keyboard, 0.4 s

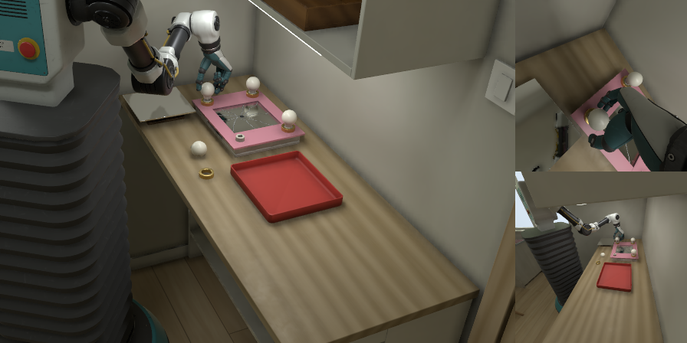R -102 937 1874, -27 93 -27, 67 38 64, 55, tips 15 12 124, 23 82 126, 6 82 125, -10 40 66, -21 39 60. Base. Camera 1033, 3 55 83, 100 -6 0

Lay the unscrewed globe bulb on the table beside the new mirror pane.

> e50
